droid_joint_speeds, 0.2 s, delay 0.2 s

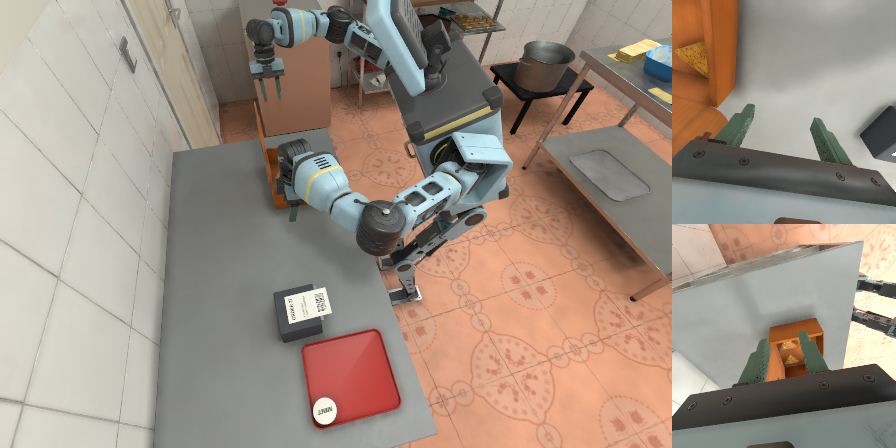R joints 138 40 -101 74 117 -93 -62, 577 -256 221, -3 21 -98, -99 -12 0, 40. L joints 126 40 -94 101 89 -88 71, 544 195 126, 18 3 -98, -18 98 0, 77. Torso joints 418. Base. Camera 476 850 911, -7 -59 -81, -99 12 -1

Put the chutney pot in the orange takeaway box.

[0.00, -0.01, 0.00, -0.01, 0.00, 0.00, 0.00, 0.63, 0.00, 0.65, 0.00, 0.03, -0.06, -0.04, -0.52, 0.30, 0.000, 0.000, 0.000, 0.00]
